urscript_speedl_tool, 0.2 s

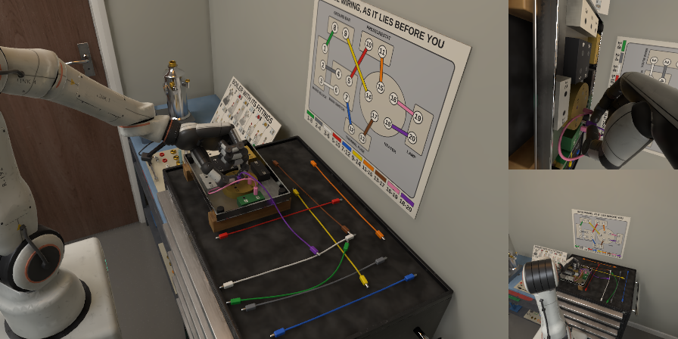R -31 643 806, 64 54 -55, 65 0 76, 0, tips 24 52 155, 26 78 157, 9 63 94, -14 60 84, -31 58 76. Base. Camera 740, 0 60 80, 100 0 0

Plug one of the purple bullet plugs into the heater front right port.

speedl(in_tool([0.027, 0.007, 0.013, -0.01, -0.07, 0.01]), a=5)
rq_move(255)
set_thumb([0.002, 0.015, -0.006])
set_index([0.003, -0.012, -0.003])
set_middle([-0.001, 0.000, -0.007])
set_ring([0.003, 0.003, -0.009])
set_little([-0.001, 0.002, -0.005])
set_base([0.000, 0.000, 0.00])
